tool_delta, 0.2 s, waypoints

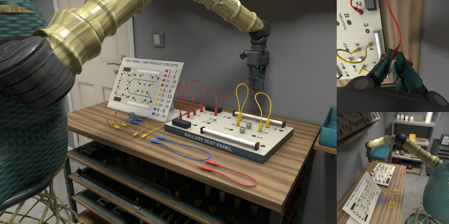R 387 262 1113, 3 100 -3, 88 -1 47, 11. Base. Camera 441, -1 33 95, 100 2 0

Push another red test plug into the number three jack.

R502464477499520532489 B500500500
